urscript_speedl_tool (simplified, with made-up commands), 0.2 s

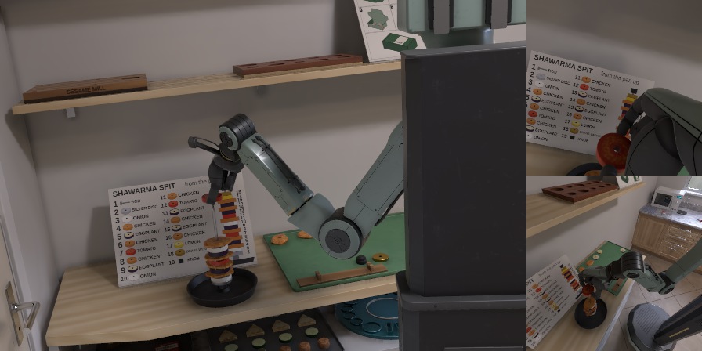R -182 462 1422, -36 93 3, 2 -3 100, 29, tips 22 23 131, 22 89 132, 8 54 77, -13 51 69. Base. Camera 1617, -3 28 96, 100 9 0

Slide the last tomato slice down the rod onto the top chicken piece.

speedl(in_tool([-0.002, 0.000, 0.011, 0.00, 0.00, 0.00]), a=5)
rq_move(199)
set_thumb([0.000, 0.000, 0.000])
set_index([0.000, 0.000, 0.000])
set_middle([0.000, 0.000, 0.000])
set_ring([0.000, 0.000, 0.000])
set_base([0.000, 0.000, 0.00])
